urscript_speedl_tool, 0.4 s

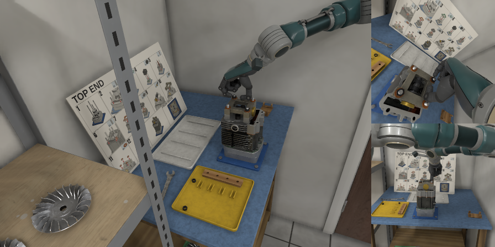R 120 442 767, -2 100 2, -88 -3 47, 18, tips 20 21 106, 18 64 108, 6 43 74, -10 40 66, -22 39 59. Base. Camera 1443, -6 57 82, 99 10 0

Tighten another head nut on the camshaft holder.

speedl(in_tool([0.002, 0.004, 0.004, 0.01, 0.08, -1.34]), a=5)
rq_move(233)
set_thumb([-0.005, 0.029, -0.002])
set_index([0.000, 0.000, 0.000])
set_middle([0.000, 0.000, 0.000])
set_ring([0.000, 0.000, 0.000])
set_little([0.000, 0.000, 0.000])
set_base([-0.001, 0.001, -0.001])
